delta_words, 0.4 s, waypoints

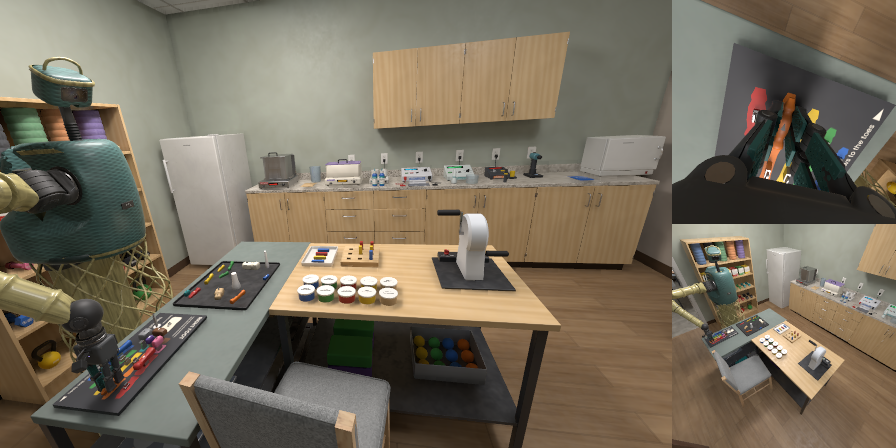R -713 674 637, 0 100 0, -99 0 11, 15. Base. Camera 712, -2 33 94, 100 6 0

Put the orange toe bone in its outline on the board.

R down 6 tipaway 0 close 9 B500500500
